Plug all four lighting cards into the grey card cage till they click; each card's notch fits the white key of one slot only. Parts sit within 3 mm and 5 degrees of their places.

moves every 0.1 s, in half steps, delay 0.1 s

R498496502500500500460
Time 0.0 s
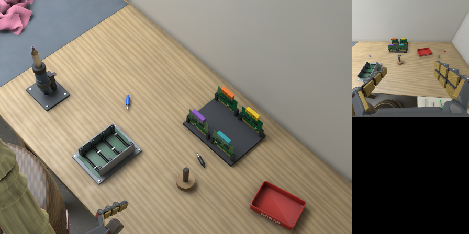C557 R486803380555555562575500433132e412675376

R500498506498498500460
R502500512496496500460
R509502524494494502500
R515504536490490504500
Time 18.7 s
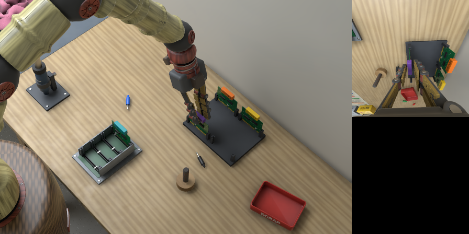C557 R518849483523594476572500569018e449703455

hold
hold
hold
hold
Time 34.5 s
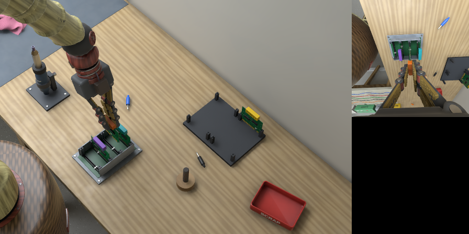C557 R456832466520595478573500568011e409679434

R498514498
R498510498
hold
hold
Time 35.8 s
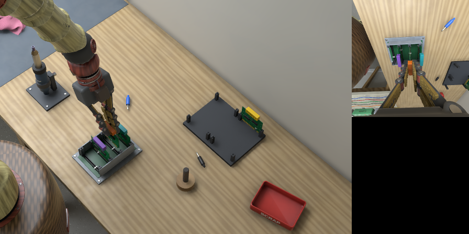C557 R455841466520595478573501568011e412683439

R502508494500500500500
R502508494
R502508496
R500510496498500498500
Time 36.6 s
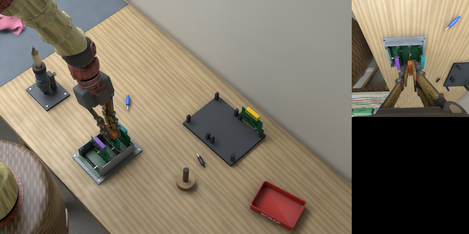C557 R455845466522594475573501568011e414687443

R498502498500500498500
hold
R498500498
R498502498
R498508498
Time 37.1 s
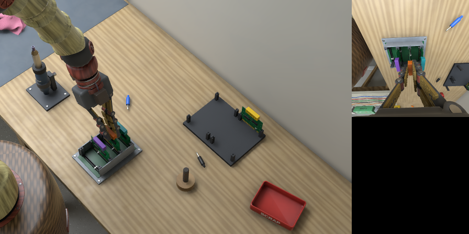C557 R455846467523594473573501568011e413688445

R498514498
R498522498
R498526498
R498524498
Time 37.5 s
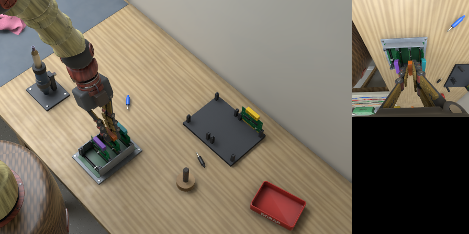C557 R455849467523593473573501568011e414690446

R498522498
R498522498
R498524498
R498518498
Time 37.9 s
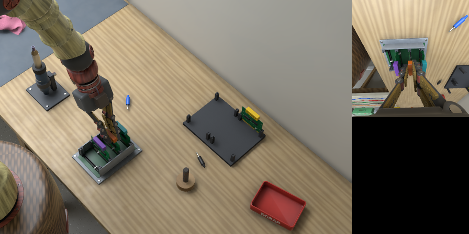C557 R455850467524593473573501568011e415692448

R498510498
R498504498
R498498498
R498496498
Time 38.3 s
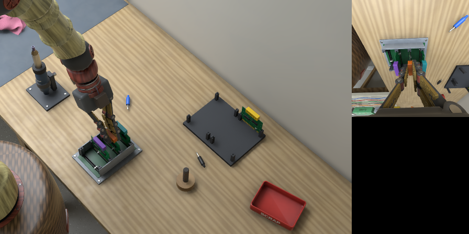C557 R455850467524593473573501568010e415692447

hold
hold
R498496498502500502510
hold
hold
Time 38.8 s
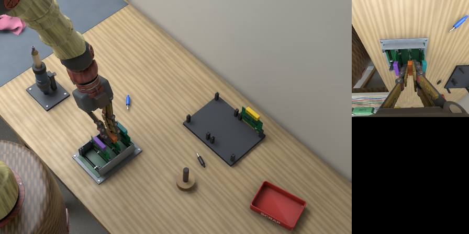C557 R455850467524593473573501568011e415691447

hold
hold
hold
hold
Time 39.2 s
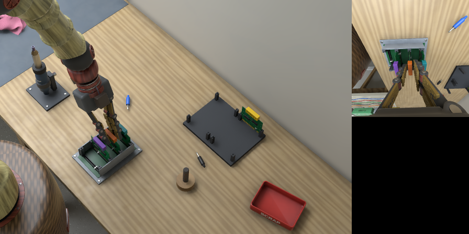C557 R455850467523594473573501568021e415691447

hold
R498490496
R498480496
R498462498
R500448498500500500515
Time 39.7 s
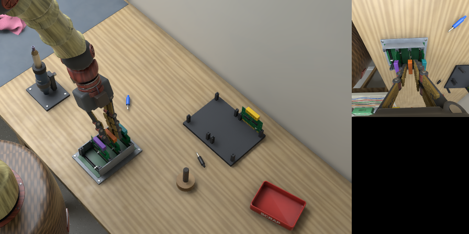C557 R455849467523594474573501568021e414690445

R514442502
R530446503
R558456510
R580468514
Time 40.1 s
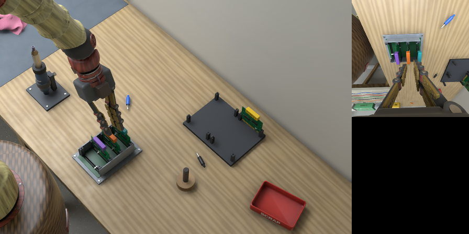C557 R458837467523594474573501569021e412684439

R594480515
R599486517500500498500
R599492517500500496500
R599494517
